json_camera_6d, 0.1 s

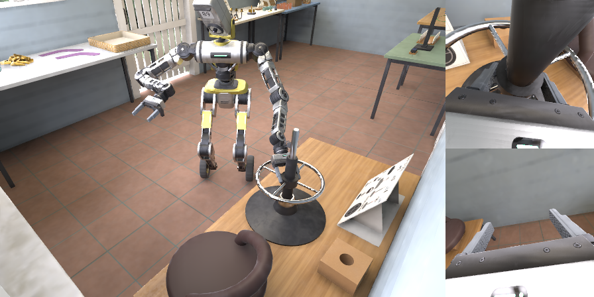R -413 -166 1451, -57 71 -41, -79 -33 52, 110. L 309 139 1314, 20 90 -40, -98 14 -16, 79. Base. Camera 1094, -3 -83 -56
{"right": {"position": [-0.413, -0.166, 1.451], "rotation": [-0.240, -0.619, -0.748, -0.788, -0.326, 0.523], "gripper": 0.110}, "left": {"position": [0.309, 0.139, 1.314], "rotation": [0.090, -0.419, -0.903, -0.976, 0.142, -0.163], "gripper": 0.079}, "base": [0.000, 0.000, 0.000]}

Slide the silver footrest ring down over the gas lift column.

{"right": {"position": [-0.413, -0.166, 1.451], "rotation": [-0.239, -0.619, -0.748, -0.788, -0.327, 0.522], "gripper": 0.110}, "left": {"position": [0.309, 0.141, 1.316], "rotation": [0.094, -0.419, -0.903, -0.976, 0.138, -0.166], "gripper": 0.069}, "base": [0.000, 0.000, 0.000]}
